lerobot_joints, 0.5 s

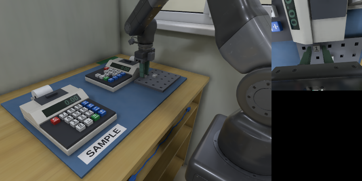R joints 16 47 84 0 49 -18, 542 -202 44, 0 0 -100, 4 -100 0, 30. Torso joints 414. Base. Camera 113 409 377, 54 -68 -50, -78 -62 1
{"j1.pos": 15.5, "j2.pos": 47.0, "j3.pos": 84.4, "j4.pos": 0.0, "j5.pos": 48.6, "j6.pos": -17.9, "grip.pos": 27, "t1.pos": 413.6, "forward.pos": 0.0, "left.pos": 0.0, "turn_left.pos": 0.0}

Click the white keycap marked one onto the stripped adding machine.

{"j1.pos": 15.5, "j2.pos": 47.3, "j3.pos": 84.5, "j4.pos": 0.0, "j5.pos": 48.2, "j6.pos": -17.9, "grip.pos": 0, "t1.pos": 413.6, "forward.pos": 0.1, "left.pos": 0.0, "turn_left.pos": 0.0}
